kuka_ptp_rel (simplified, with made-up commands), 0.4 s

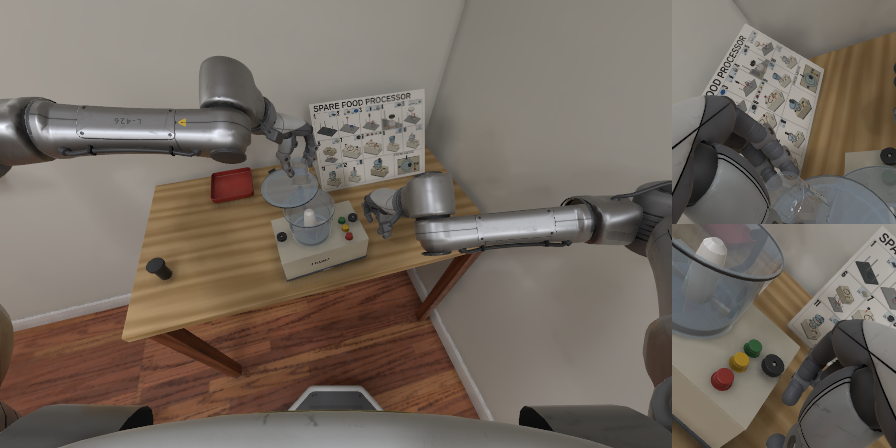R joints 58 56 -82 131 27 -63 72, 542 -102 155, 0 0 -100, 88 48 0, 15, tips 16 29 122, 18 73 124, 7 47 80, -11 44 71. L joints 77 60 -75 126 58 -58 54, 609 85 301, 1 0 -100, -80 61 -1, 35, tips 14 -23 134, 26 -74 136, 7 -75 135, -11 -47 60. Torso joints 836. Base. Head 0 52. Camera 132 0 688, 62 0 -79, 0 -100 0

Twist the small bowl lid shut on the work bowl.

R: PTP_REL {A1 0.13, A2 0.03, A3 0.04, A4 0.12, A5 0.14, A6 -0.12, A7 0.02}
R: GRIP(14.5)
L: PTP_REL {A1 -1.97, A2 -6.07, A3 -1.68, A4 1.15, A5 -8.78, A6 -6.02, A7 11.10}
L: GRIP(20.3)
L: SET_thumb({thumb_x -1.0, thumb_y 0.3, thumb_z -0.1})
SET_torso({t1 -1.1})
